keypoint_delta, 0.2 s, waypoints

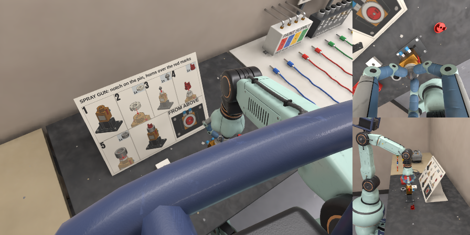R 154 622 352, 0 100 0, 81 0 -58, 20, tips 0 -17 132, 18 3 133, -11 14 133. Camera 772, 2 82 57, 100 -2 0

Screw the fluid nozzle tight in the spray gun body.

R500500500491500507510500492t500491500i506506500m491502500
